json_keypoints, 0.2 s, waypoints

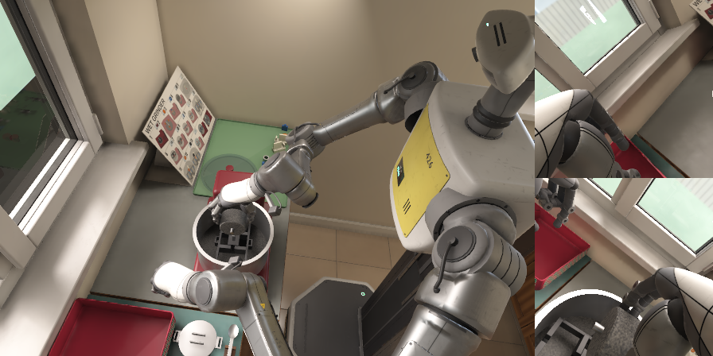R 524 20 293, 1 -1 -100, 100 2 1, 64, tips 12 11 134, 26 91 136, 7 91 136, -11 46 60. L 632 224 271, 16 -6 -98, -93 34 -18, 14, tips 15 -29 134, 16 -72 136, 7 -47 80, -11 -43 71. Base. Camera 433 550 1101, 2 -65 -76, -99 -12 8
{"right": {"points": [523.5, 20.7, 413.0, 482.6, 18.6, 292.7, 566.2, 20.7, 293.3], "thumb": [12.1, 11.2, 134.1], "index": [25.9, 90.7, 135.7], "middle": [7.0, 91.3, 135.5], "ring": [-10.7, 46.3, 60.3]}, "left": {"points": [612.4, 231.2, 389.2, 616.4, 229.6, 268.1, 647.9, 218.2, 274.1], "thumb": [15.1, -29.3, 134.0], "index": [16.2, -72.3, 135.6], "middle": [7.1, -46.8, 79.8], "ring": [-10.8, -43.4, 71.1]}, "base": [0.0, 0.0, 0.000]}

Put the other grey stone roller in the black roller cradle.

{"right": {"points": [519.0, 59.3, 373.0, 485.3, 59.5, 252.8, 554.0, 59.2, 253.2], "thumb": [14.1, 44.0, 127.9], "index": [24.3, 75.5, 133.6], "middle": [6.0, 74.6, 132.1], "ring": [-10.6, 45.1, 61.3]}, "left": {"points": [611.9, 229.9, 389.2, 616.5, 228.7, 268.1, 647.8, 217.1, 274.1], "thumb": [14.7, -28.9, 133.9], "index": [16.1, -71.5, 135.2], "middle": [7.0, -46.9, 80.0], "ring": [-10.8, -43.5, 69.9]}, "base": [-0.2, -0.1, 0.000]}
